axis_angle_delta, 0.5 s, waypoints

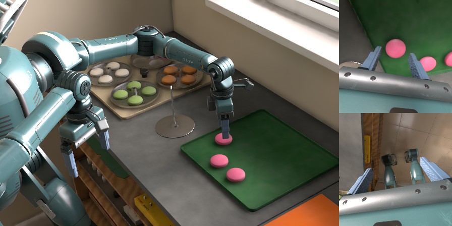R 353 -1 994, 0 0 -100, 0 -100 0, 110. L 463 470 816, 1 0 -100, 61 -79 1, 64. Base. Camera 1168 -748 1824, -50 67 -55, 83 55 -9

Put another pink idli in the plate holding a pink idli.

right position: 0.0 0.0 0.0
left position: 0.0 -0.1 -2.8; rotation: 0.01 0.98 -0.19 0.1; gripper: 6.4
base: 0.0 0.0 0.0
